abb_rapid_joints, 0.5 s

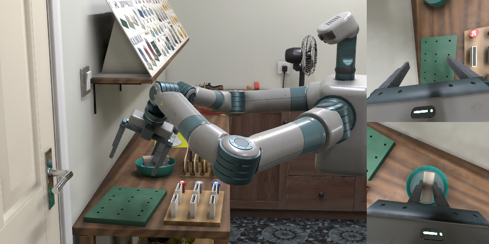R joints 80 10 -72 90 62 -88 44, 698 82 870, 37 21 -91, 50 -87 0, 33. L joints 79 69 -60 111 82 -82 -34, 635 398 951, 47 -17 -87, -86 -30 -41, 128. Torso joints 565. Base. Camera -57 1879 1446, 33 -92 -22, -94 -34 -1
T_ROB_R: MoveAbsJ [80.5,10.1,-72.0,89.7,62.1,-88.1,44.5], vmax, fine, tool0;
T_ROB_R: g_MoveTo 33.4;
T_ROB_L: MoveAbsJ [79.2,68.6,-60.2,111.2,82.3,-81.6,-34.1], vmax, fine, tool0;
T_ROB_L: g_MoveTo 128.0;
Set_torso [565.1];
Set_base [0.0,0.0,0.0];

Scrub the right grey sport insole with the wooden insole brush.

T_ROB_R: MoveAbsJ [80.9,10.4,-72.8,89.8,62.5,-87.4,44.8], vmax, fine, tool0;
T_ROB_R: g_MoveTo 0.2;
T_ROB_L: MoveAbsJ [92.1,70.5,-77.0,111.2,85.0,-75.5,-33.4], vmax, fine, tool0;
Set_torso [566.9];
Set_base [0.1,0.0,0.0];
